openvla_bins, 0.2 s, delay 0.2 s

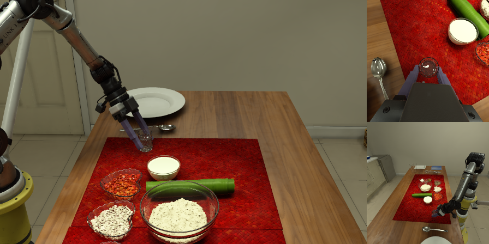R -117 58 1148, 50 86 14, -48 41 -78, 45. Camera 613, -1 -89 -46

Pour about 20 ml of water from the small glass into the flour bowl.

128 119 123 128 128 128 105
